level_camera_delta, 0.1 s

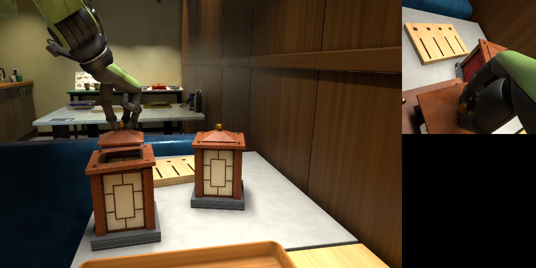R -181 134 627, 0 100 -4, 59 3 80, 13, tips 14 31 124, 23 59 125, 5 59 125, -10 43 55. Base. Camera 402, 0 25 97, 100 0 0

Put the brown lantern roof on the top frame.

R496502502502499501487t502521493i498488495m500491496r500499501 B500500500
